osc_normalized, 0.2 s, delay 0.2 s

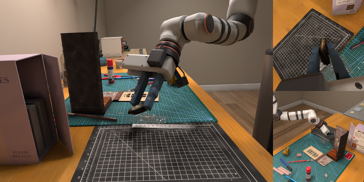R 545 -193 73, 71 14 -69, 19 -98 0, 23. Camera 826 76 228, -65 -69 -31, -72 69 -4

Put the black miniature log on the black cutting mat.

[0.047, 0.099, -0.060, 0.010, 0.000, 0.180, 0.74]
